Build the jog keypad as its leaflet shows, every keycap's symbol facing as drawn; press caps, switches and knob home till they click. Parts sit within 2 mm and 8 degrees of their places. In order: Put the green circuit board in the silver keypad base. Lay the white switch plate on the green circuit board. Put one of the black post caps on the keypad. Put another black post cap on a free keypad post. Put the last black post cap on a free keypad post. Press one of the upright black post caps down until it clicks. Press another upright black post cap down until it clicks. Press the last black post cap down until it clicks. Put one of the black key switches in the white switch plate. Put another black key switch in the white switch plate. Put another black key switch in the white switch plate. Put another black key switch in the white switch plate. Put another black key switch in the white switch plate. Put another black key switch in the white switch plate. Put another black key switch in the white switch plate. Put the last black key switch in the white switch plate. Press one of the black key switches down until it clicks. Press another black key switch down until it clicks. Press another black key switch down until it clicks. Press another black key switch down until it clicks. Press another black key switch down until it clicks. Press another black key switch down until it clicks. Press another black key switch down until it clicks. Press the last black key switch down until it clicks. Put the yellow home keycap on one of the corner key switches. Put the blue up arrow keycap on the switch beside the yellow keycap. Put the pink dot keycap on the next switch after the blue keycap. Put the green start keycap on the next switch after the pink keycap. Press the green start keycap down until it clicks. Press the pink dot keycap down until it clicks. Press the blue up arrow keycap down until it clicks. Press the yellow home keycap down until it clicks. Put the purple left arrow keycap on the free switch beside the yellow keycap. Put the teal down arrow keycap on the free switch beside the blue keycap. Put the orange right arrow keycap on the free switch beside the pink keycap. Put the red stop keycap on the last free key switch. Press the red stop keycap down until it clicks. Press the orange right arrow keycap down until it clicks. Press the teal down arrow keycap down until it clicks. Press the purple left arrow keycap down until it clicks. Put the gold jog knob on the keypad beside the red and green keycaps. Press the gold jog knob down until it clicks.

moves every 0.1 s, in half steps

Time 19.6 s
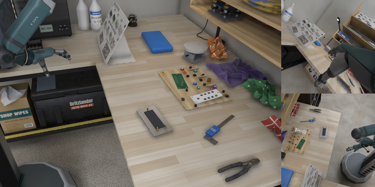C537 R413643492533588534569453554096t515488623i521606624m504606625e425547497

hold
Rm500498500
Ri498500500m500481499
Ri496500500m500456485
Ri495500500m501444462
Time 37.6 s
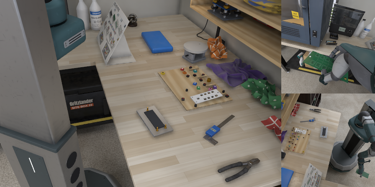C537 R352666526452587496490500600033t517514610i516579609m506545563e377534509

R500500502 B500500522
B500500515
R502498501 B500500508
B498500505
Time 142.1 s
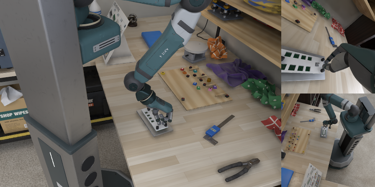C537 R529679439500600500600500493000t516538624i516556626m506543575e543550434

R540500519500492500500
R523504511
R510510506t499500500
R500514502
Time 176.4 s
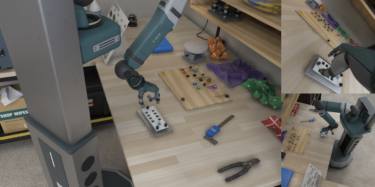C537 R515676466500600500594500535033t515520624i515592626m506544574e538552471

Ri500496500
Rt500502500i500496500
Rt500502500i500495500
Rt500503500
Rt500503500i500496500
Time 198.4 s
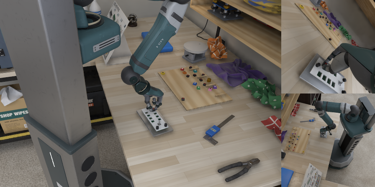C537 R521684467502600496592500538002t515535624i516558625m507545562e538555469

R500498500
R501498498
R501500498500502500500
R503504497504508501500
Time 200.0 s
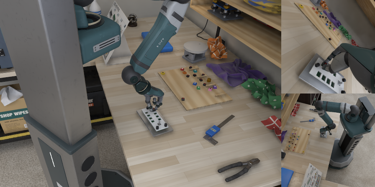C537 R522683466501600496592500538002t515535625i516558625m507545562e539554469

hold
R499504502504506501500
R500506500507510502500
R500506502498496499500
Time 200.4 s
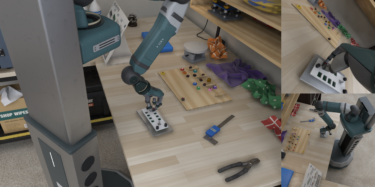C537 R521683467500600499594500535002t515535625i516558625m507545562e539555469

R499508504488480495500
R499508502493486496500
R500508500502504501500
hold
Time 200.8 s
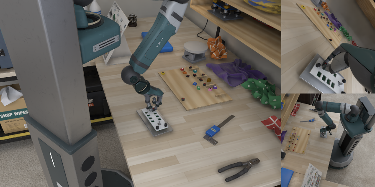C537 R521683467501600496592500539002t515535625i516558625m507545562e538555470

hold
hold
R500506500
R502502500
R500496500
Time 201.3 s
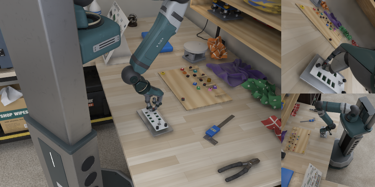C537 R521683467501600496592500539002t515534625i516558625m507545562e538554470

R502490501
R516478504
R533472510
R561478522t502511497i501491497
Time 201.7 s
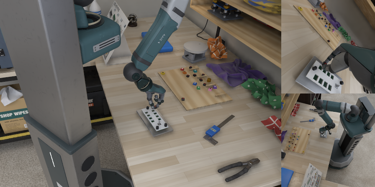C537 R524680468502600496592500539002t516534625i516558625m507545562e539549470

R586490530
R597496536
R601498535
R599500535
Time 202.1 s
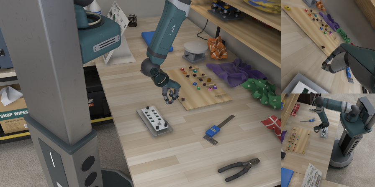C537 R543678475501600496592500539002t516535625i516558625m507545562e538540470

R599500535
R597504536
R597510534
R579524528
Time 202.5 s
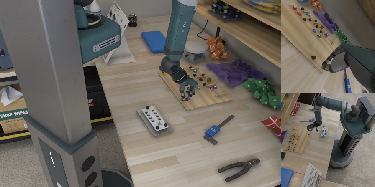C537 R563680482501600496592501539002t516535625i516558625m507545562e538538470

R556534519
R529538509
R511532503
R500518500t500510497
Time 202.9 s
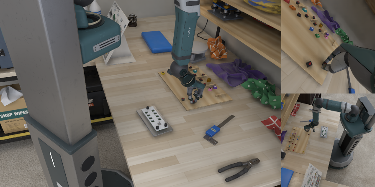C537 R571687484501600496592501539002t516535625i516558625m507545562e539546470

hold
hold
R500502500
Rt500508498i501493498
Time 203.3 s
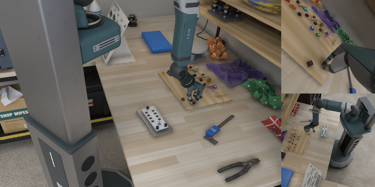C537 R571687484501600496592500539002t516535625i516558625m507545562e539546470

Rt500503499i500497499
Rt500499500i500501500
Rt500497500i500503500
Rt500495500i500505500
Rt500488500i500511500m500499505
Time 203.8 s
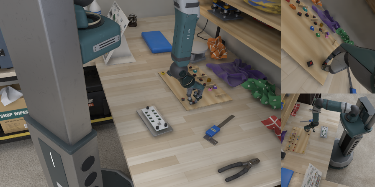C537 R571687484501600496592500539006t516532625i516562625m507545562e539547470

Rt500487499m500499504
Rt500489499i500505500m500499508
Rt500495499m499499507
Rt500501500m499500506
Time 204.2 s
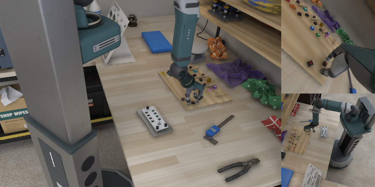C537 R571687484501600496592500539021t515520624i516570625m507543570e539547470

Rt500504500m500500504
Ri499500500
R500496500
R500490500
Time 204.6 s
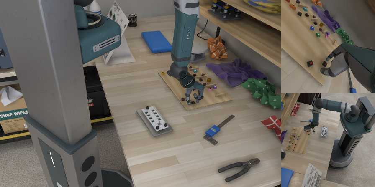C537 R571687484501600496592500539018t516524624i515570625m507543574e539546470

R500482498500502500500
R499474488
R497470480500504500500
R498478484
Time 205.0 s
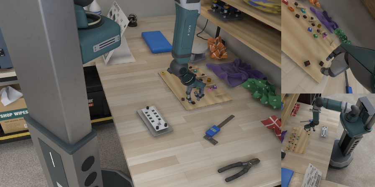C537 R571682482502600496593500537018t516524624i515570625m507543574e539542468

R498492492500502500500
hold
hold
R503500503502504501500
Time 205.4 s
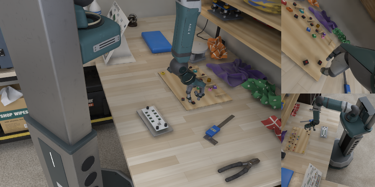C537 R570681481502600496593500537018t516524624i515570625m507543574e539541468

R503502505505506503500
hold
R500500502502502500500
hold
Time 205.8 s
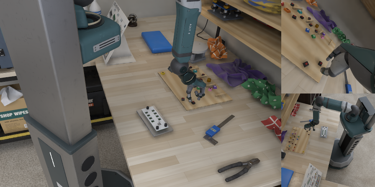C537 R571682482500600498594500534018t516524624i515570625m507543574e539541468

hold
R503514512500498500500
R505526519500494500500
R504530516
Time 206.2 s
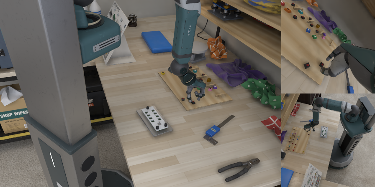C537 R571684484501600498594500535018t516524624i515570625m507543574e539544469

R501526506
R498516500500500500500
hold
hold
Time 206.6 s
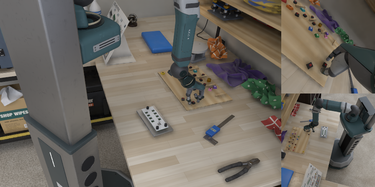C537 R572687485501600498593500536018t516524624i515570625m507543574e539547470

R500502500t499503500i500496500
R500504500
hold
Rt500503500i500495500
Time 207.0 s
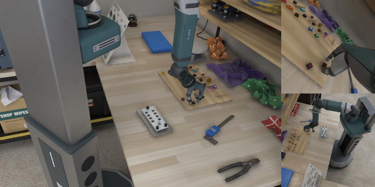C537 R572687485501600498593499536014t515527624i515568625m507543574e539547470

hold
Rt500503501i500494500
Rt500503501i501493500
Rt500503500i501493499
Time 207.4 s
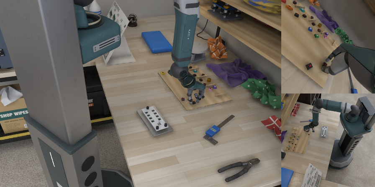C537 R572687485502600498593499536009t515530625i515565626m507543574e539547470

R495502497t500505500i501492499
R496500499t500505500i501492500
R500494498t500504500i501495500
R500488498t500501499i500498499
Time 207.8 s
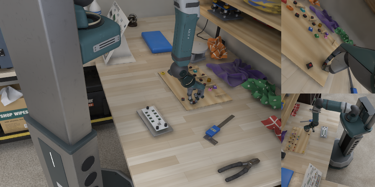C537 R571687485501600498593500536003t515533625i516559626m507543574e539546470

R493472498t501505498i501495497m500500499
R480460495t501509497i501492497m500500497
R448462482t501511497i501491497
R416472469498498500500m500500497
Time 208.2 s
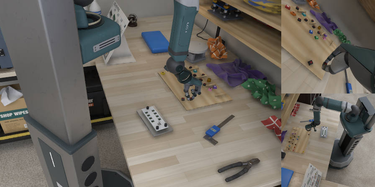C537 R564680482501600498593500536001t515534624i516558625m507543572e538539470

R396484462i502491497m500500497
R389494459i502490497m500500497
R387500460500498500500m500500497
R387502460
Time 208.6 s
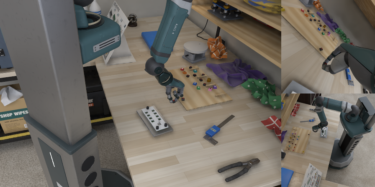C537 R542678474501600497593500537001t515534624i516558625m507544568e538539470

R389504459498498500500i501491497m500500497
R396508462498498500500
R423514472
R455520484t501510497m500500497
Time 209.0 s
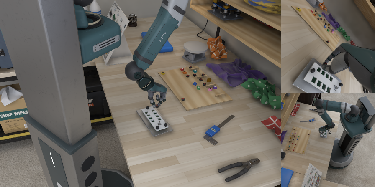C537 R524680468501600496592500538001t515534624i516558625m507544566e539549470

R478518493
R489512497
R493506498m500501499
hold
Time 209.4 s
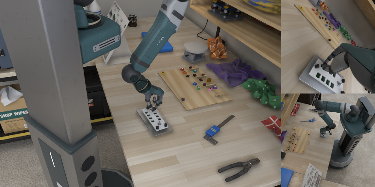C537 R521682467501600496592500538002t515534624i516558625m507544563e538553470

hold
hold
R500506500
R500510500
R500510500
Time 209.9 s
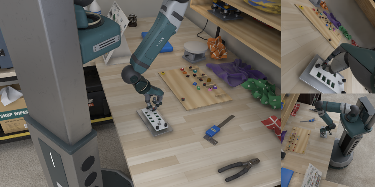C537 R521683467501600496592500538002t515534624i516558625m507545563e538554470

R500506500
R500506500
R502508501
hold
hold
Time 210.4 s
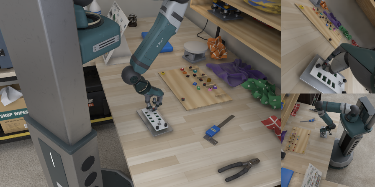C537 R521683467501600497592500538002t515534624i516558625m507545563e538555470

R501508498507510502500
R501508498509516504500
R500508500498496499500
R499508504484472492500
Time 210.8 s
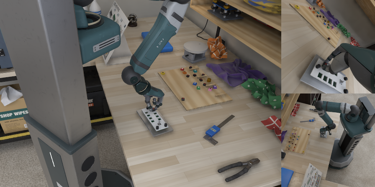C537 R521683467500600499594500535002t515534624i516557625m507545563e539555469

R499508504488480495500
R502508500502504501500
R501508498507512502500
hold
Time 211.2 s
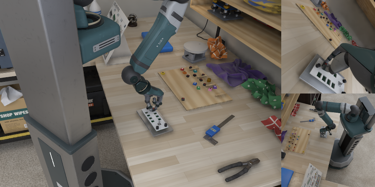C537 R521683467502600496592500539002t515534624i516558625m507545563e538555470

hold
R502502500
R502498500t503510497
hold
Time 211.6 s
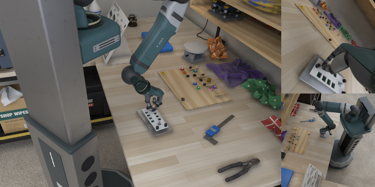C537 R521683467502600496592500539002t515534624i516558625m507545563e538554470

R502500501502502501500
R502504500505508503500
R501506498507512502500
R500506500498496499500
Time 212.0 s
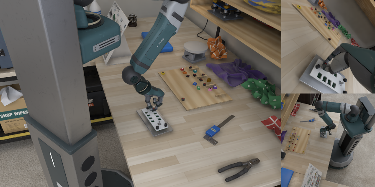C537 R522683467500600499594500534002t516534624i516558625m507545563e539555469

R499508504488478495500
R499508502491486496500
R502508500502504501500
R501508498
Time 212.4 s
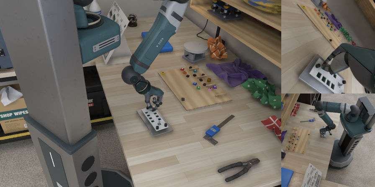C537 R522683467502600496592500540002t517534624i516558625m507545563e538555470

R502508500502504501500
hold
Rt500510497
R500506500
R500502500
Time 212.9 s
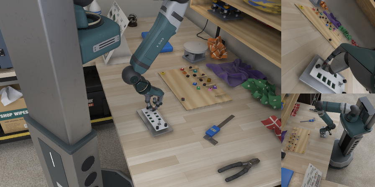C537 R522683467501600497592500538002t516534624i516558625m507545563e538554470

R500498500
R500498498
R497500497500502500500
R497504497504508501500
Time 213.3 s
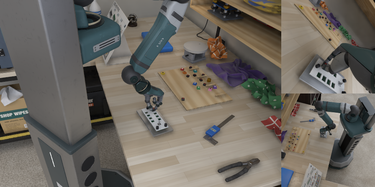C537 R521683467501600497593500537002t516534624i516558625m507545563e538554470

R499506496507512502500
R498506500498496499500
R497508503486478495500
R499508502491486498500
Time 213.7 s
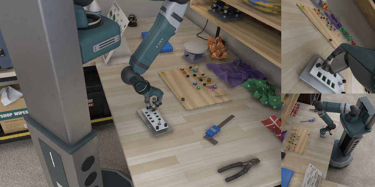C537 R521683467503600494591500542002t517534624i516558625m507545563e538555470

R500508500502504501500
R500508498505508503500
R500508500502504501500
R500508500
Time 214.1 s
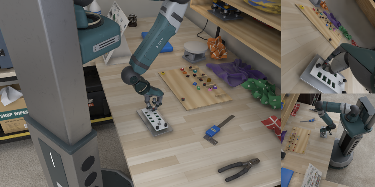C537 R521684467502600497592500538002t516534624i516558625m507545563e538555470

hold
R500506500
R500502500
R500498500
hold
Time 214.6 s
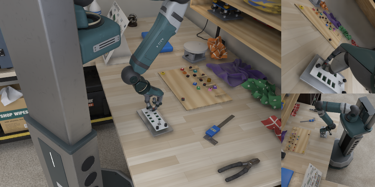C537 R521683467502600497592500538002t516534624i516558625m507545563e538555470

R501500498500502500500
R503504497505508503500
R503506497507512502500
R500506500498496499500
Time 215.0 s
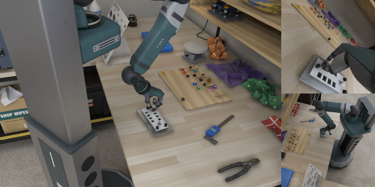C537 R522683467500600499594500534002t516534624i516558625m507545563e539555469

R499508504488478495500
R500508502491486498500
R502508500502504501500
hold
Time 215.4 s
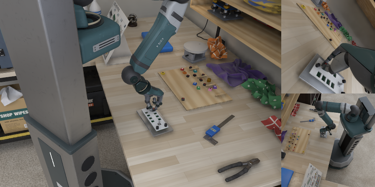C537 R522684467502600496592500539002t516534624i516558625m507545563e538555470

R502508500502504501500
hold
hold
hold
R500502500
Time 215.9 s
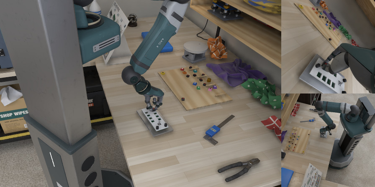C537 R522684467501600497593500538002t516534624i516558625m507545563e538555469

R500498500
R500498502
R499500504
R499504502504506501500
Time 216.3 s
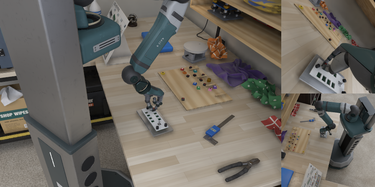C537 R522683467501600497593500538002t516534624i516558625m507545563e538554470

R500506500507510502500
R500506500498496499500
R499508502488478495500
R499508502491486496500
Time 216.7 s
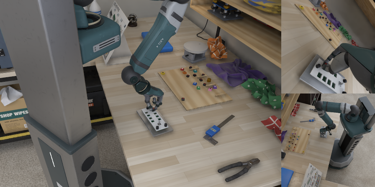C537 R521683467502600497592500538002t516534624i516558625m507545563e538555470

R500508500502504501500
hold
R500508500502504501500
hold
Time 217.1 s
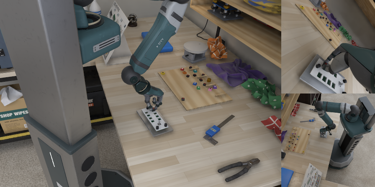C537 R521684467502600497592500539002t516534624i516558625m507545563e538555470

hold
R500504500
R500500500
R500496500
R502490501
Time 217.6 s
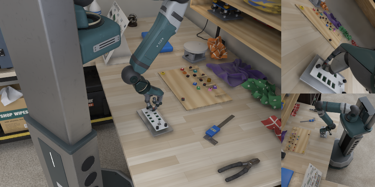C537 R521683467502600497592500539002t516534624i516558625m507545563e538554470

R511478512500498500500
R525472527500494500500
R545480549500490500500
R562490567500488502500
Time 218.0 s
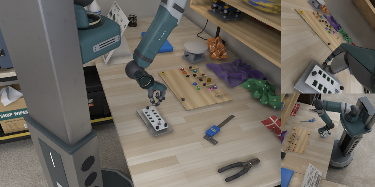C537 R526679473502600497591500542002t516535624i516558625m507545563e537547474

R571496577500486502500
R573498581500488500500
R573498581502490500500
R573498579502492500500
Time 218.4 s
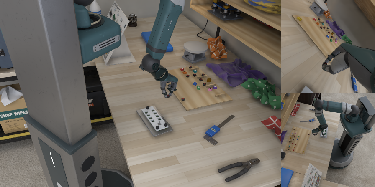C537 R541678488501600497587500550002t516535624i516558625m507545563e534539480

R571504579500492500500
R569510578500492500500
R557524564
R542536545502498500500
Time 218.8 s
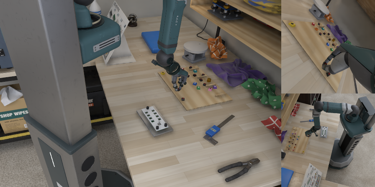C537 R554680502501600498584500554002t516535624i516558625m507545563e531540485

R521538526
R507532511
R500518502
hold
